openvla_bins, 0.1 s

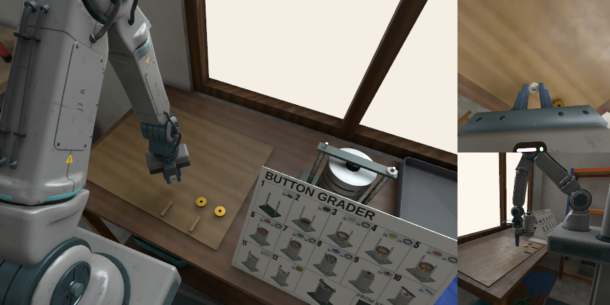R -167 77 817, -1 62 78, 95 -22 19, 21. Base. Camera 753, 2 -62 -78

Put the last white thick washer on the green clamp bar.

144 123 121 128 128 128 0 128 128 128
